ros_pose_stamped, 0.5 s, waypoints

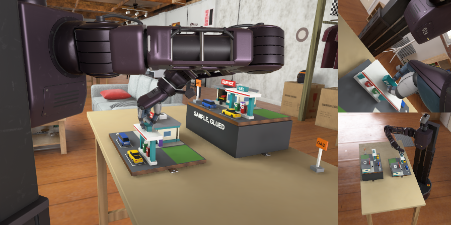R 300 -140 966, 14 19 -97, -74 67 2, 3, tips 13 28 104, 13 50 105, 6 38 53, -9 36 47, -18 35 43. Base. Camera -328 -465 1187, 90 36 -25, 38 -92 3
pose: {position: {x: 0.3002, y: -0.1398, z: 0.9665}, orientation: {x: -0.401, y: 0.908, z: 0.058, w: 0.105}}
gripper: {position: 0.0032}
thumb: {thumb_x: 0.0132, thumb_y: 0.0280, thumb_z: 0.1041}
index: {index_x: 0.0133, index_y: 0.0497, index_z: 0.1053}
middle: {middle_x: 0.0055, middle_y: 0.0377, middle_z: 0.0529}
ring: {ring_x: -0.0089, ring_y: 0.0357, ring_z: 0.0467}
little: {little_x: -0.0183, little_y: 0.0346, little_z: 0.0426}
base: {forward: 0.0000, left: 0.0000, turn_left: 0.000}

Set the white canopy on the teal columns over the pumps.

pose: {position: {x: 0.3002, y: -0.1397, z: 0.9608}, orientation: {x: -0.401, y: 0.908, z: 0.058, w: 0.105}}
gripper: {position: 0.0000}
thumb: {thumb_x: 0.0144, thumb_y: 0.0388, thumb_z: 0.1006}
index: {index_x: 0.0150, index_y: 0.0389, index_z: 0.1016}
middle: {middle_x: 0.0055, middle_y: 0.0373, middle_z: 0.0531}
ring: {ring_x: -0.0091, ring_y: 0.0359, ring_z: 0.0464}
little: {little_x: -0.0177, little_y: 0.0339, little_z: 0.0435}
